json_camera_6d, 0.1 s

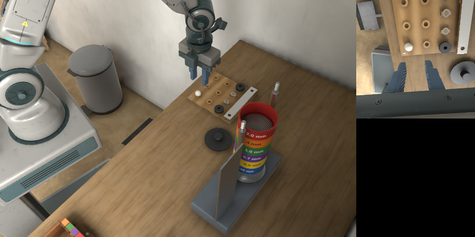R 63 -119 987, 5 61 79, 76 49 -43, 32. Base. Camera 822, -5 -61 -79
{"arm": {"position": [0.063, -0.119, 0.987], "rotation": [0.645, -0.625, 0.440, 0.762, 0.487, -0.427], "gripper": 0.032}, "base": [0.000, 0.000, 0.000]}

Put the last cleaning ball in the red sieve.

{"arm": {"position": [0.062, -0.112, 1.024], "rotation": [0.644, -0.628, 0.438, 0.763, 0.486, -0.426], "gripper": 0.032}, "base": [0.000, 0.000, 0.000]}
